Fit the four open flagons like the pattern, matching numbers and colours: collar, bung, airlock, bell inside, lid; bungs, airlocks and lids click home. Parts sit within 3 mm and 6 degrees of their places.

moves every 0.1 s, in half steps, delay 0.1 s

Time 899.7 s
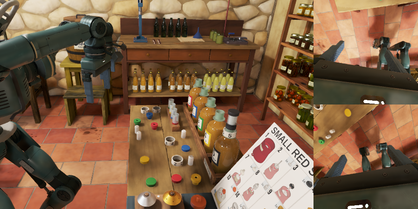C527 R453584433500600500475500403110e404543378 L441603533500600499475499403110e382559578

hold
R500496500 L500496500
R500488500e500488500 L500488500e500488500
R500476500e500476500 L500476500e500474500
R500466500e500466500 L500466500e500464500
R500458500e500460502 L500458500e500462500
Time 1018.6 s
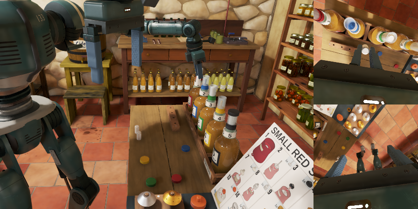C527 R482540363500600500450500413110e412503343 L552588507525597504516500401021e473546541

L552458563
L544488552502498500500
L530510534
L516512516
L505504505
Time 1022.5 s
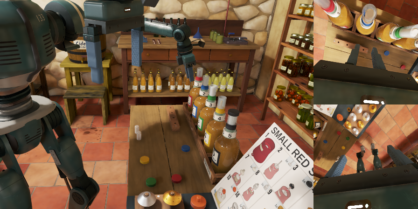C527 R482540363500600500450500413110e412503343 L537601512526597505519500402033e461538552

L415558475
L416560475500498500500
L418562475
L420562478498498502500
L420564478498498502500
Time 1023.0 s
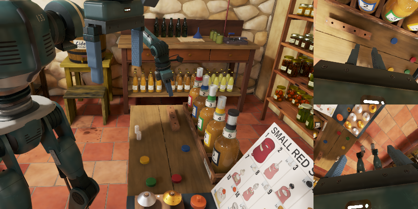C527 R482540363500600500450500413110e412503343 L514618505526596506521500402033e456534554

L420564478
L422566478
L422568478500498500500
L424570480
L428568483500498502500
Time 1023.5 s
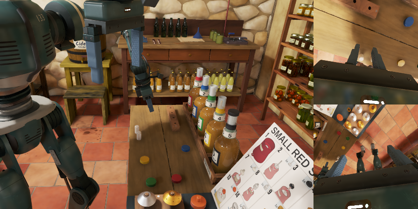C527 R482540363500600500450500413110e412503343 L492637499526597506522500402033e459541553

L443556489
L461542493
L480522497
L494506499
hold
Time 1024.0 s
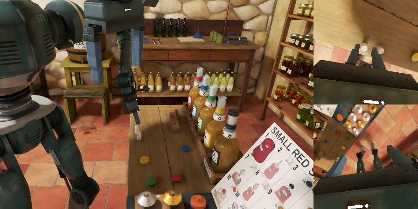C527 R482540363500600500450500413110e412503343 L481648496525597506523500403033e461548551

hold
L500514502
L500528502
L500534502
L500530500
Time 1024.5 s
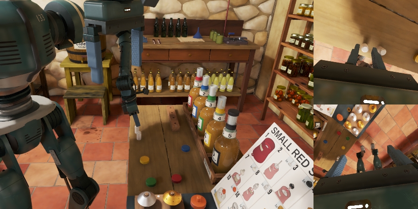C527 R482540363500600500450500413110e412503343 L481653497525597506523500403033e461551550

L498520500
L500510502
L500504500
hold
hold
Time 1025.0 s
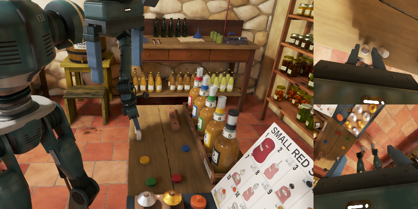C527 R482540363500600500450500413110e412503343 L481656497525597506523500403033e461553549

L500500500500500500485
hold
hold
hold
L500496500
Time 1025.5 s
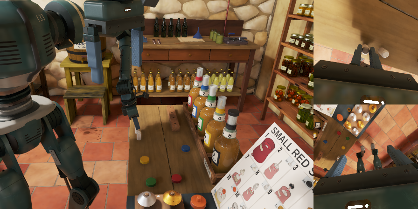C527 R482540363500600500450500413110e412503343 L481656497525597506523500403021e461553549

L506482501
L518464504
L536446515500498500500
L555432525
L562428532500498500500
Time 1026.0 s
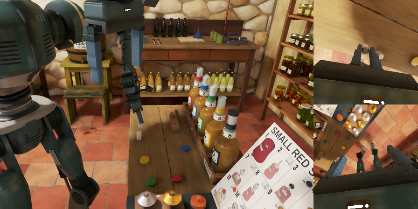C527 R482540363500600500450500413110e412503343 L488645500525597506524500403021e460543552

L562426536
L564426538500498498500
L564428538e474458511
L563430540500498500500e472468513
L563430542
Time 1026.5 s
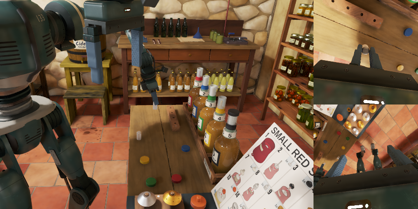C527 R482540363500600500450500413110e412503343 L506624510525597506525500403021e453529556

L563432542500498500500
L563434542
L565432545502498500500
L565434547
L565436547500498498500
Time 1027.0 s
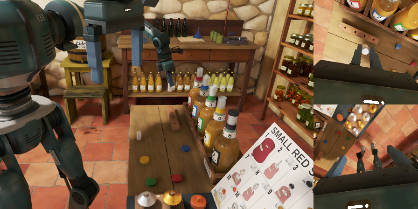C527 R482540363500600500450500413110e412503343 L523605522524597507527500404021e450526557

L567438547500498498500
L569440547502498500500
L568442549502498500500
L572446550
L574450552502498498500
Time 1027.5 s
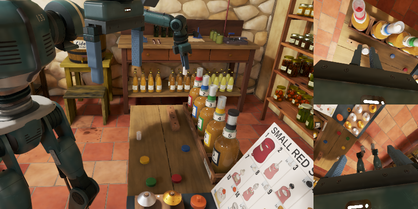C527 R482540363500600500450500413110e412503343 L542589536524597507528500404021e457533554

L577462556502496498500
L577476556
L559498542502498500500
L539510527
L520508515
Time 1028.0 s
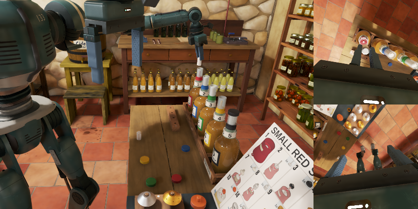C527 R482540363500600500450500413110e412503343 L559584548524597507529499404021e472545542

hold
hold
hold
L500510502
L499518504
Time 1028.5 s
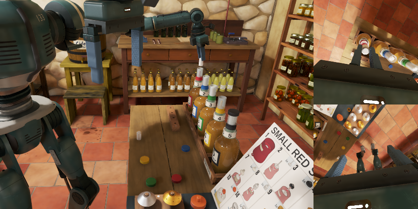C527 R482540363500600500450500413110e412503343 L560586548524597508530500405021e472546542

L501522504
L502524502
L500528498
L500530500
L500528500
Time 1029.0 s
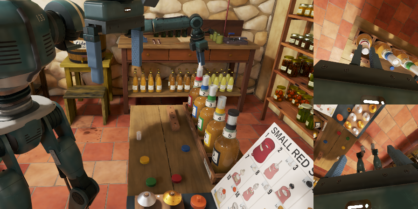C527 R482540363500600500450500413110e412503343 L560593549524597508530500405021e471547542

L500522500
L500512500
L500504500
hold
hold
L500500500500500500512
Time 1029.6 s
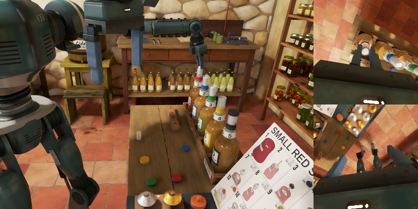C527 R482540363500600500450500413110e412503343 L560596549525597508530500405021e471548542

hold
hold
hold
L493492495
L482478486500502500500
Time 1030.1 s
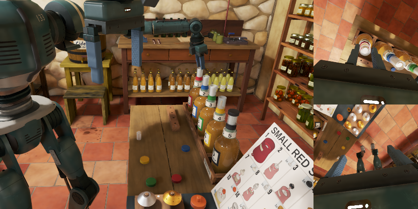C527 R482540363500600500450500413110e412503343 L560596549525597508530500405033e471548543

L464478467500504500500
L440498446500508500500
L426518434498510500500
L420532431498510500500
L420540431498510502500e463450521
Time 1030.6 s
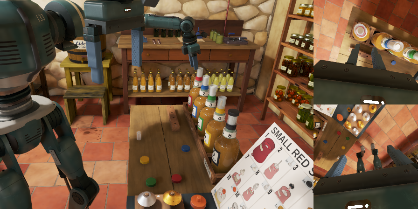C527 R482540363500600500450500413110e412503343 L545595536526596507524501403033e458534553

L422544431498512502500
L424546434498512502500
L426550436498510502500
L428552436498510500500
L427554438500512500500
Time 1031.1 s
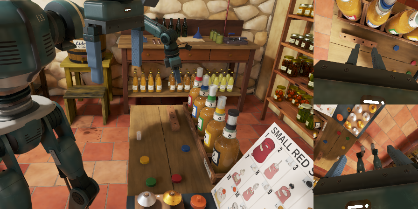C527 R482540363500600500450500413110e412503343 L525608518526597504514500401033e453527556

L429554438500510502500
L431556439498510502500
L431558441498510500500
L431560441500510500500
L433562441500512502500
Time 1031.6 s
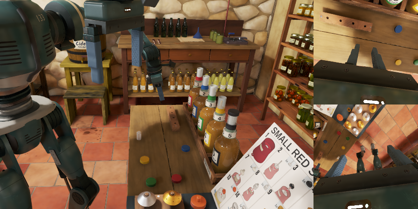C527 R482540363500600500450500413110e412503343 L505623501526596501505500400033e456532554

L435564443498512502500
L436568445500510500500
L438572448500510500500
L449566457500508500500
L464552469500506500500
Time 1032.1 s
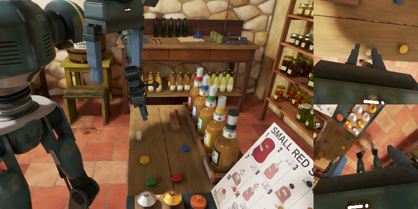C527 R482540363500600500450500413110e412503343 L488642486526597499494500400033e462551549

L480534483
L493516495
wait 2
L500498500
hold
L500508500
